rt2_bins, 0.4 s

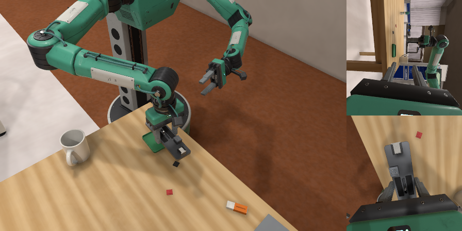R 591 -504 905, 3 -1 -100, -27 -96 0, 56. L 546 -227 907, -2 -99 -11, -19 -10 98, 45. Camera 969 -936 1573, -44 55 -71, 78 63 0

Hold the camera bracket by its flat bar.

0 114 177 130 127 128 126 149 126 111 119 112 162 129 151
